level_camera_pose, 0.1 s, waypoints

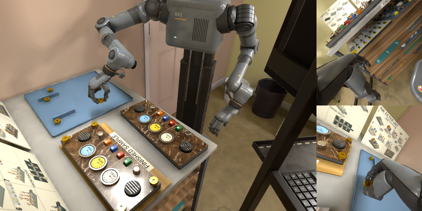R -266 572 805, -2 100 1, -94 -1 -35, 19, tips 16 26 123, 25 62 124, 6 61 124, -13 42 57. L 333 751 816, 0 100 0, 83 0 56, 80, tips 17 2 123, 28 -94 124, 6 -95 125, -17 -96 121. Base. Camera 1533, 1 60 80, 100 -1 0
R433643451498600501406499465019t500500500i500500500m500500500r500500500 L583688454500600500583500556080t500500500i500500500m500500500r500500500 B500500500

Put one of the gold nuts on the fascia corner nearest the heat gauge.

R451643448499600500435500424005t502519494i499490497m500493496r500499501 Lm500501500
